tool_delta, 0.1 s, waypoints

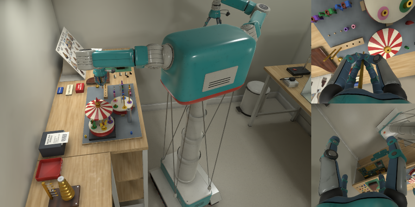R 415 629 1581, 0 100 0, -91 0 -42, 126, tips 0 -73 123, 72 0 123, 0 72 123, -72 0 123. L -336 868 1206, 0 100 0, 60 0 -80, 1, tips 0 7 123, 7 0 124, 0 -7 124, -7 0 123. Base. Camera 1010, 1 65 76, 100 -2 0

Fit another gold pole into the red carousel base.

R500501500500500500500m500500500r500500500 L488566500500501533499t500492496i488500493m500513493r511500493 B500500500
